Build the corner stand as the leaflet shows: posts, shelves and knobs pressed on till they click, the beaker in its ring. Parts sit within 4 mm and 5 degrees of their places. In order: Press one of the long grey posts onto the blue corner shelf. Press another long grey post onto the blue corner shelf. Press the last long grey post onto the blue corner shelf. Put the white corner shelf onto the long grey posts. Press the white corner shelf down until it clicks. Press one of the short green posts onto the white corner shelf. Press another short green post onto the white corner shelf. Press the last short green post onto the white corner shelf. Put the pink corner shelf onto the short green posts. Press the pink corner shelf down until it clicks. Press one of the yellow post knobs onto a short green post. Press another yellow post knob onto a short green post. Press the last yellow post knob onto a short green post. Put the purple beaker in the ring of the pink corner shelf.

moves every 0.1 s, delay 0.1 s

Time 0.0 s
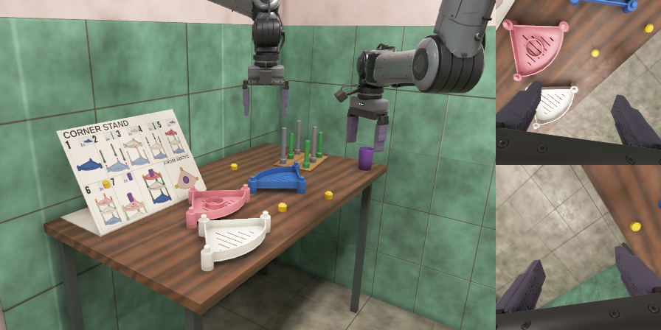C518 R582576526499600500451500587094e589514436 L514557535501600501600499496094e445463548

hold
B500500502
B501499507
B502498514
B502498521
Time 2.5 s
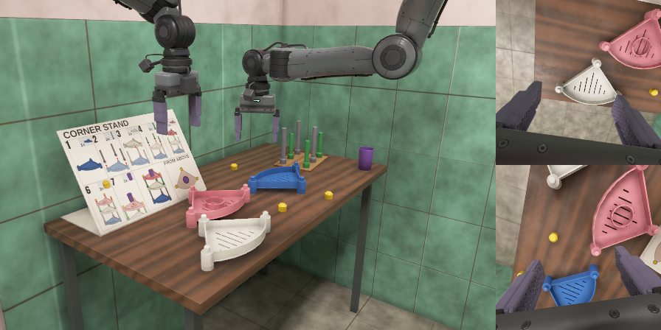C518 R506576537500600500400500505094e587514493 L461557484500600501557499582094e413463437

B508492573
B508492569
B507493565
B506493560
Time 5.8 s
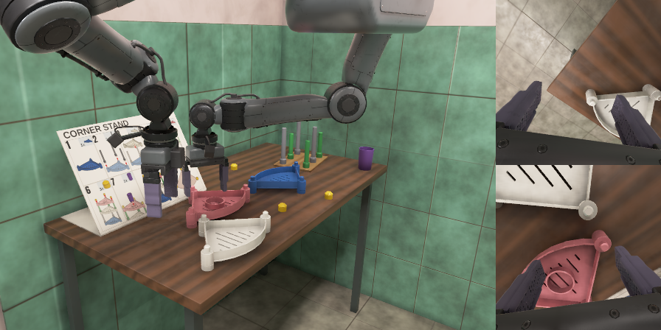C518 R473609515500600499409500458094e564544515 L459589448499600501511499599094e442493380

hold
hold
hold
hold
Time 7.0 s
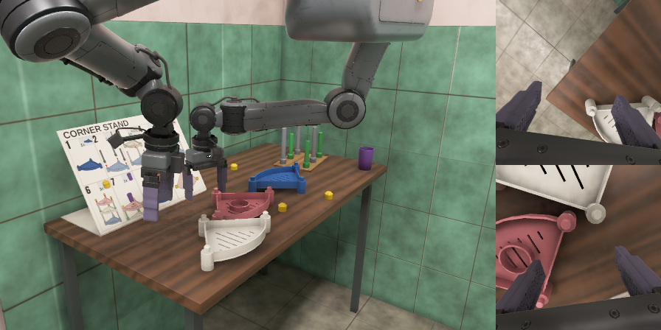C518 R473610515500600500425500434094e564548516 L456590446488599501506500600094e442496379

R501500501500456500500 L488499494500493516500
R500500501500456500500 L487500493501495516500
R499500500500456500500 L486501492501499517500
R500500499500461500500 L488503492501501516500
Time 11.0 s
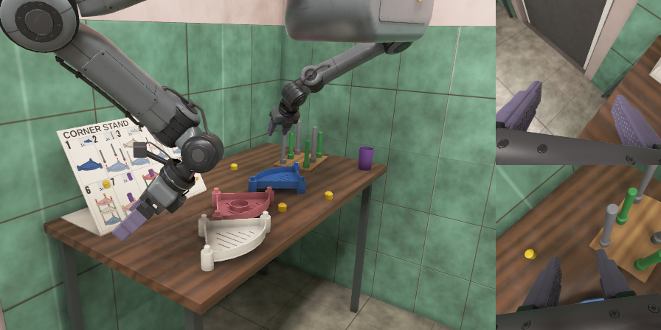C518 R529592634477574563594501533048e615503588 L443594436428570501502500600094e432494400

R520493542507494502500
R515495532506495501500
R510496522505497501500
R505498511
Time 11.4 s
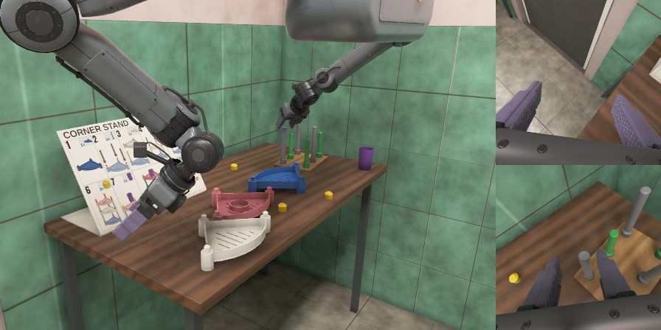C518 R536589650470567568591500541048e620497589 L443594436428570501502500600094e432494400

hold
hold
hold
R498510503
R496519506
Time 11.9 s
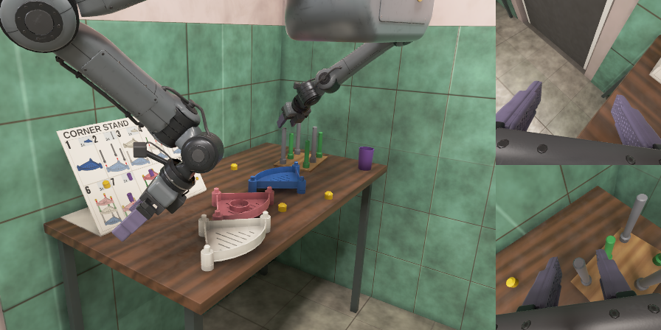C518 R537589652469566569591500541048e620497589 L443594436428570501502500600094e432494400

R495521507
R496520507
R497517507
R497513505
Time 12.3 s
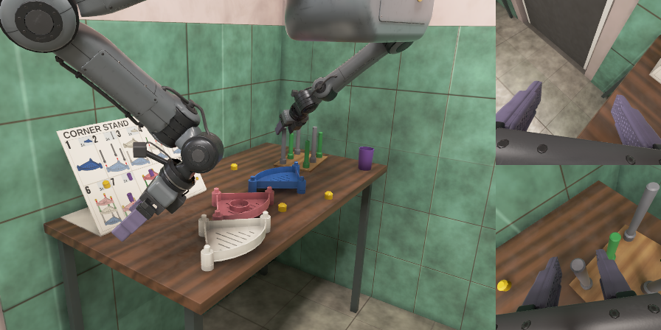C518 R535598655469566569591500541048e615503588 L443594436428570501502500600094e432494400

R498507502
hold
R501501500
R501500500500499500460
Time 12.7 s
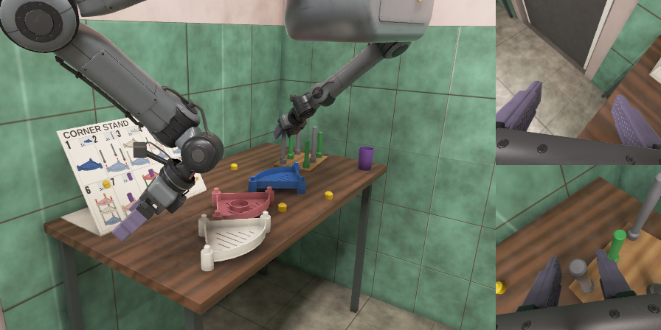C518 R534601657469566569591500541048e612506587 L443594436428570501502500600094e432494400

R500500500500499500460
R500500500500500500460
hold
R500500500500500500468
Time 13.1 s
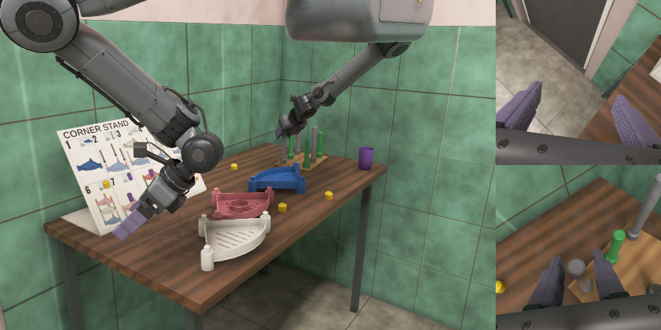C518 R535602657469566569591500542032e612506587 L443594436428570501502500600094e432494400

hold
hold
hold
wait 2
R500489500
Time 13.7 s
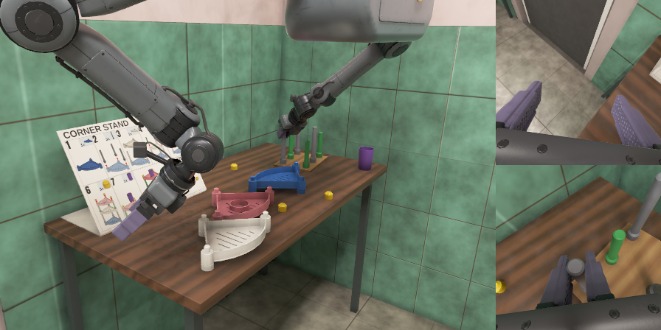C518 R534602657469566569591500542021e612506587 L443594436428570501502500600094e432494400

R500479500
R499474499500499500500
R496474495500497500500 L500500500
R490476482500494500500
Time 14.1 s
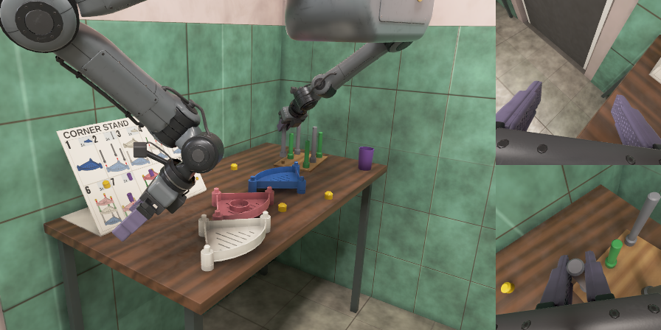C518 R534593656468565568590500543021e616501588 L443594436428570501502500600094e432494400

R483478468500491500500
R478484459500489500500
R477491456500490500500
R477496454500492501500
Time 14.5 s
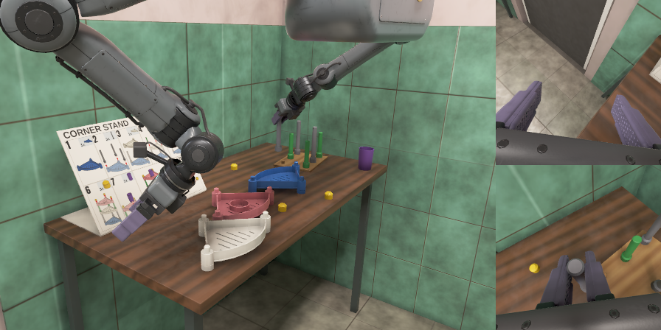C518 R527584641459565563584500555021e621495589 L443594436428570501502500600094e432494400

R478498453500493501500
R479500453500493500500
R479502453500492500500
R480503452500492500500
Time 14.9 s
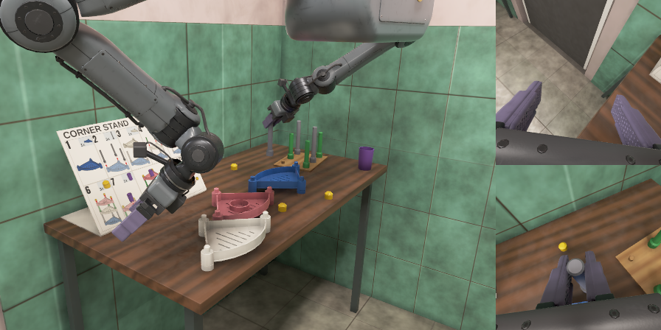C518 R518583620452565558577500564021e620498588 L443594436428570501502500600094e432494400

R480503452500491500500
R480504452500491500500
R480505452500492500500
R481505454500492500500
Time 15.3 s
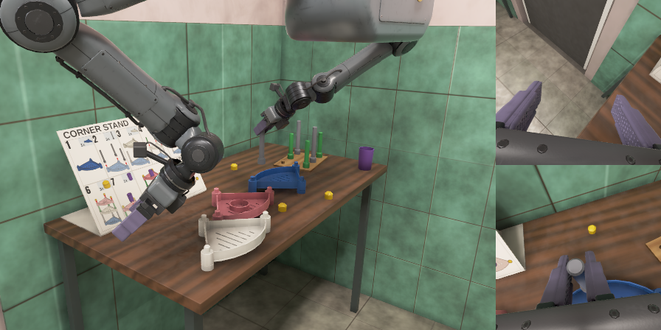C518 R509585598445565551568500573021e617504586 L443594436428570501502500600094e432494400

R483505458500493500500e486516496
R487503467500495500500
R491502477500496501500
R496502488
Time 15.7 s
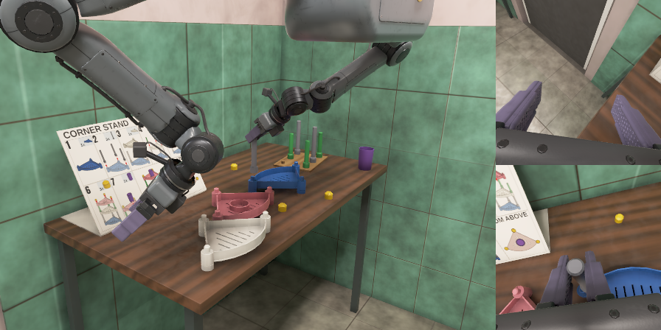C518 R503587582440565546561500579021e612511584 L443594436428570501502500600094e432494400

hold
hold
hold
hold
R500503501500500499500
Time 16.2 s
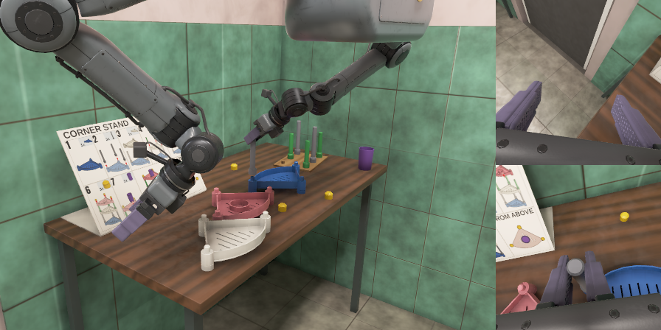C518 R502587580439565545560500580021e611513583 L443594436428570501502500600094e432494400

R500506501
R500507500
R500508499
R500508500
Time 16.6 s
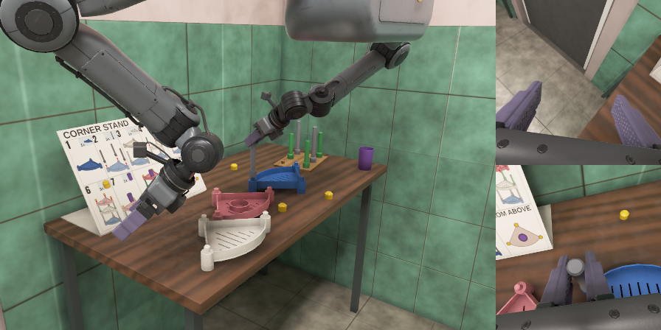C518 R502590580440566545560500580021e610514583 L443594436428570501502500600094e432494400

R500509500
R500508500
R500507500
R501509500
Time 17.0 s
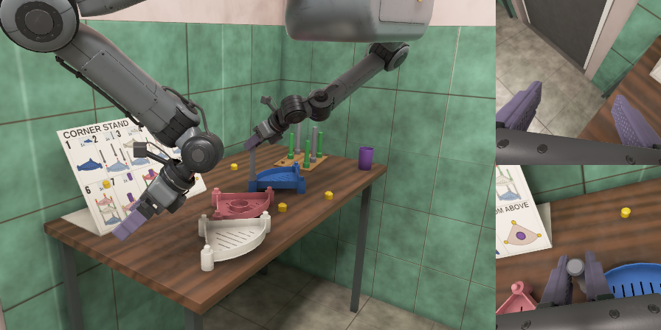C518 R502592580439565545560500580021e609515582 L443594436428570501502500600094e432494400

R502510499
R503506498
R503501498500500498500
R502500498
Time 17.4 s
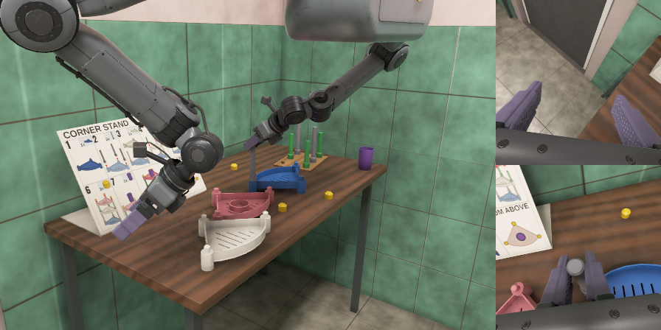C518 R502593580439565546560500580021e609516582 L443594436428570501502500600094e432494400

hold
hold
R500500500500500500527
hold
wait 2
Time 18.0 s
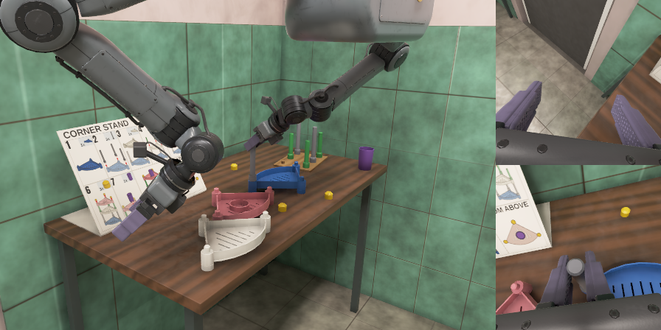C518 R502593580440565546560500580021e609516582 L443594436428570501502500600094e432494400

hold
hold
hold
hold
R500492501
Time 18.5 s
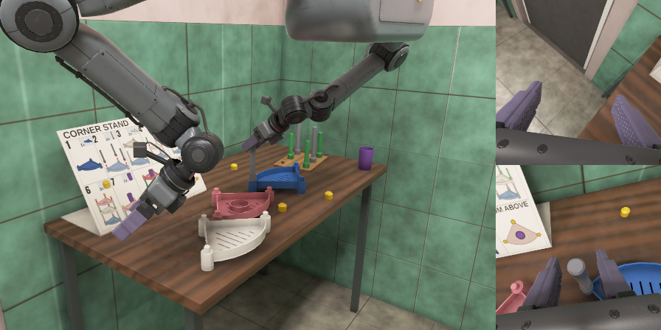C518 R502593580440565546560500580048e609516582 L443594436428570501502500600094e432494400

R501477501500502500500
R502463502500504500500
R501454503500506500500
R503451505500507500500
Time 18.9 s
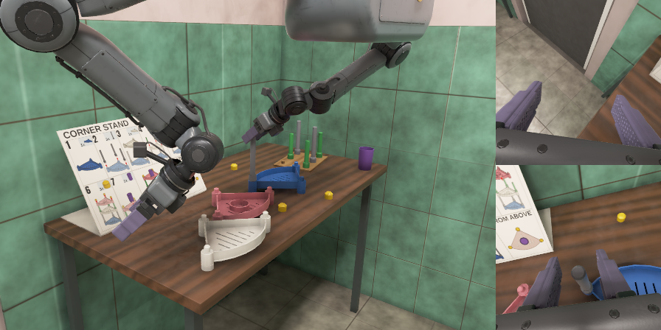C518 R503583580441565547562500578048e611512584 L443594436428570501502500600094e432494400

R505450506500507500500
R505457507500507500500
R505470508500506500500
R504479507500505500500
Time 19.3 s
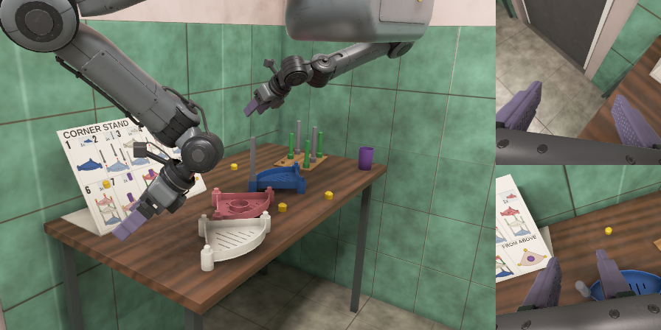C518 R505562583446565553570500571048e615505587 L443594436428570501502500600094e432494400

R504481506499504499500e510511489
R504481506499504500500e512523480
R508482511500505500500e514533469
R511484514500505500500e514540460
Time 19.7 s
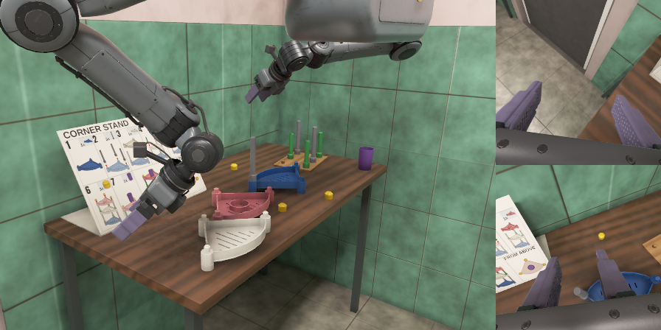C518 R506553586450566556575500566048e619509582 L443594436428570501502500600094e432494400

R512484519501505500500
R514485521501504500500
R519493527500505500500
R527504535500507499500
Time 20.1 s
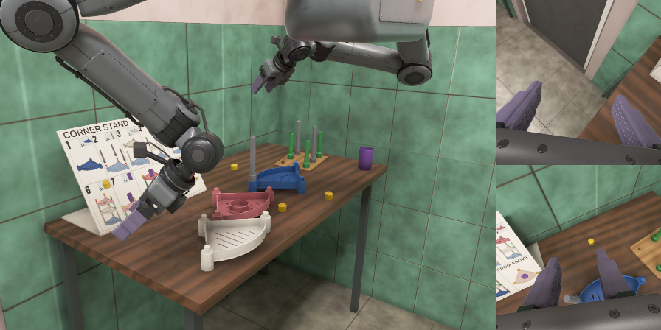C518 R511546593454566560579500561048e624527563 L443594436428570501502500600094e432494400

R529511541501508500500
R529518541501507500500e529466518
R530521539500506500500e525472511
R530523535500506500500e520478505
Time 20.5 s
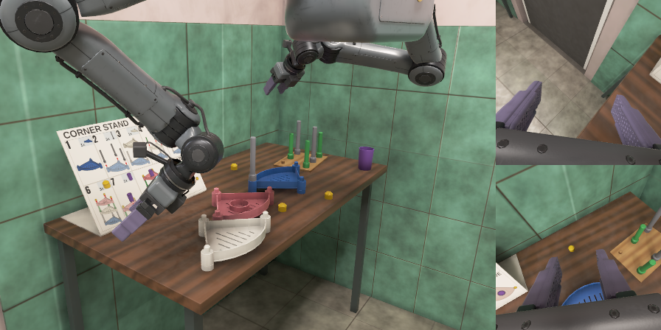C518 R523552610461566564585499553048e633523561 L443594437428570502502500600094e432494400

R531521536500506500500
R532521536500505500500
R533521534500504500500
R534520532500504500500
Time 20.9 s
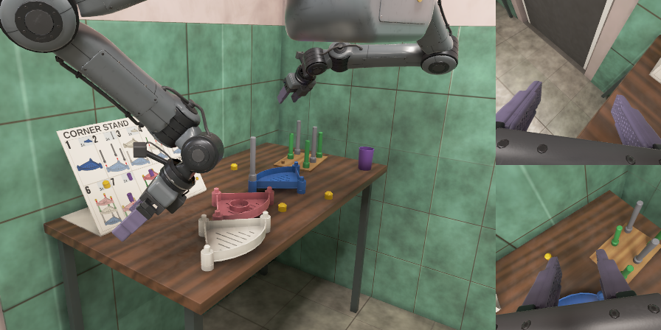C518 R537562626466566567589500545048e640515562 L443594436428570501502500600094e432494400

R535520531501504500500
R536520530501503500500e508494495
R537521530500503500500e506497495
R536522529500504500500e502499498
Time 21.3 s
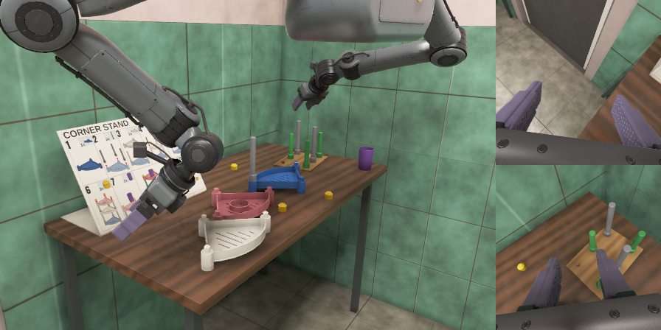C518 R552571641470566569591500541048e645510561 L443594436428570501502500600094e432494400

R532525529500504500500e498502500
R528529528500503500500e493507502
R518528522500502500500
R508524515500502500500
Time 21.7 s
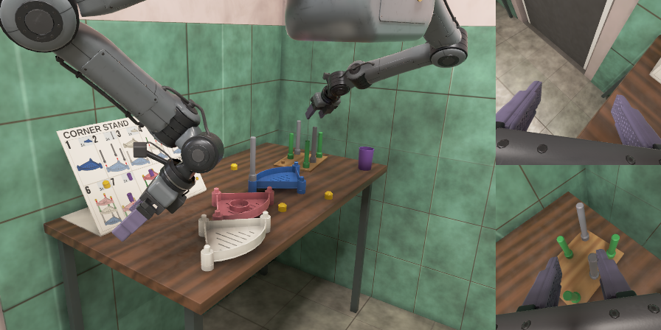C518 R566582654473566570593500536048e644511561 L443594436428570501502500600094e432494400

R502515508
R500506503
hold
hold
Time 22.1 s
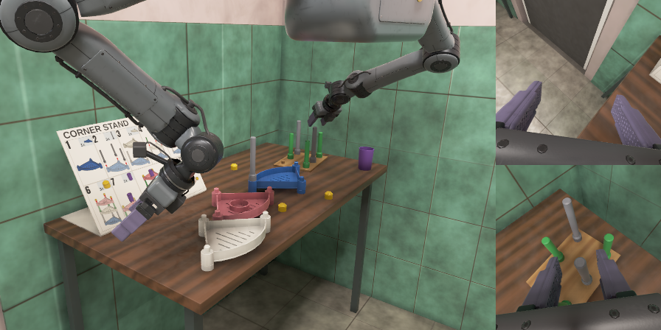C518 R568589658474566570594500534048e640515562 L443594436428570501502500600094e432494400

R499509503
R498518507
R496521508500501500500
R496520508
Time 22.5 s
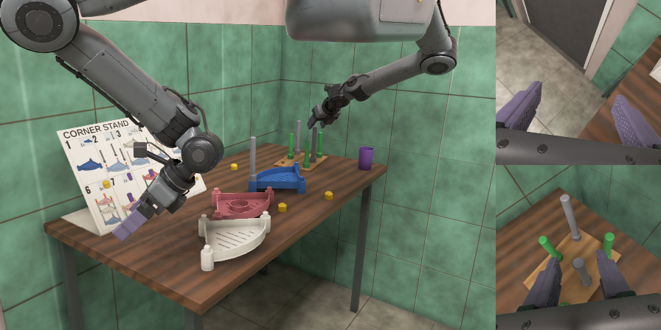C518 R568593660474566570594500534048e638517562 L443594436428570501502500600094e432494400

R498518507
R499514506
R499508503
hold
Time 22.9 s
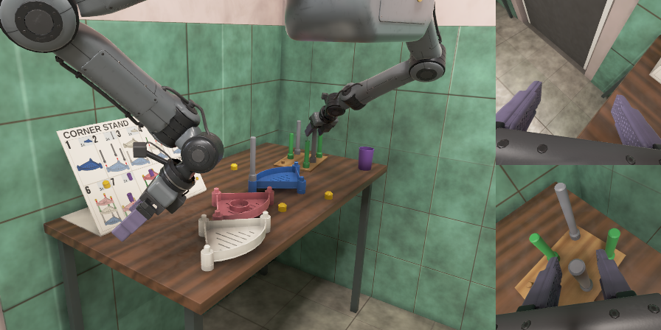C518 R566601663475566571594500534048e632522563 L443594436428570501502500600094e432494400

hold
R501499500500500500460
R500499500500500500460
R500500500500500500460
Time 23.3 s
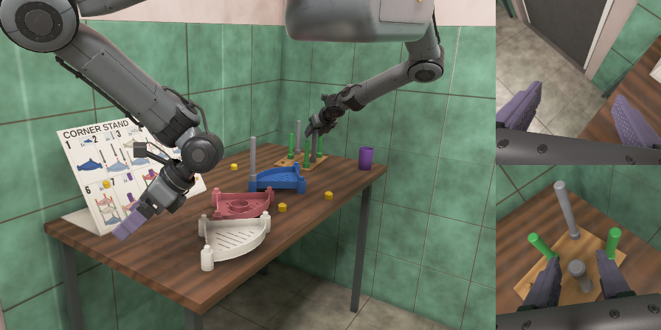C518 R566601663475566571594500534048e631522563 L443594436428570501502500600094e432494400

hold
R500500500500500500460
R500500500500500500472
hold
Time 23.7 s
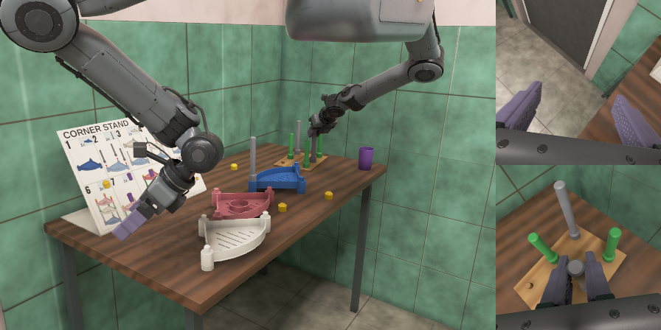C518 R566601663475566571594500534021e631522563 L443594436428570501502500600094e432494400

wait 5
R500489500
R500478500
R500473498e514488500
R500473492500498500500e517486497
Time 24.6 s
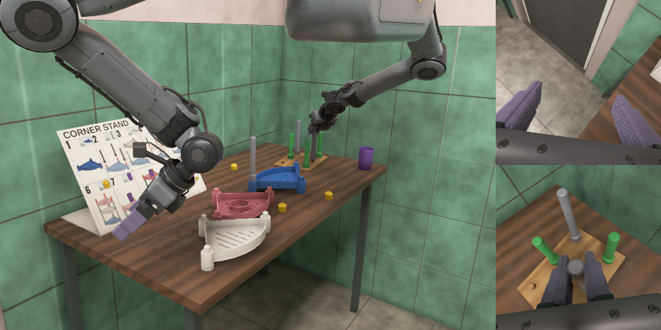C518 R566597663475566571594500533020e634519564 L443594436428570501502500600094e432494400

R501474476500496500500e525481492
R502476463500494500500e531476487
R500482453500494500500e529478483
R497488450500495500500e525484480
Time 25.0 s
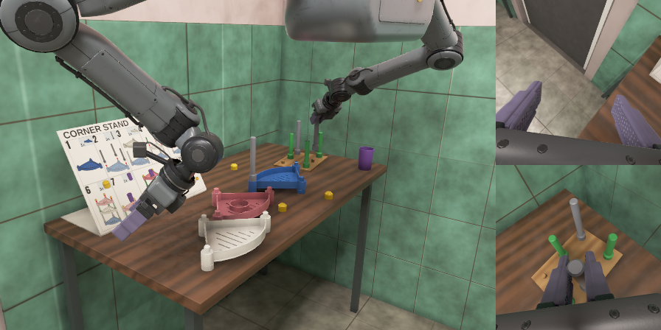C518 R567585653471566569592500539020e644511561 L443594436428570501502500600094e432494400

R492494449500496500500
R488498449500497500500
R484501449500497501500
R482503450500496501500
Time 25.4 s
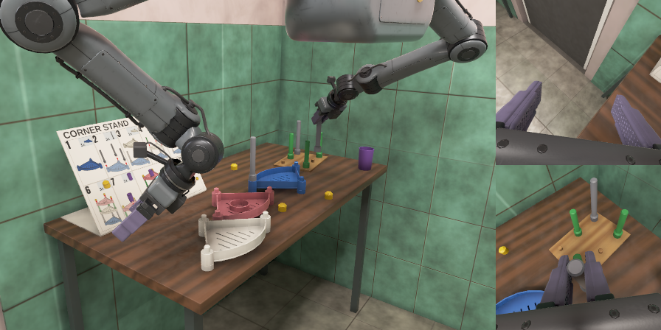C518 R564581631467566567590499544020e653506553 L443594436428570501502500600094e432494399

R481505451500496500500
R480505451500497500500
R478506451500497500500e495520478
R478506452500496500500e493523474
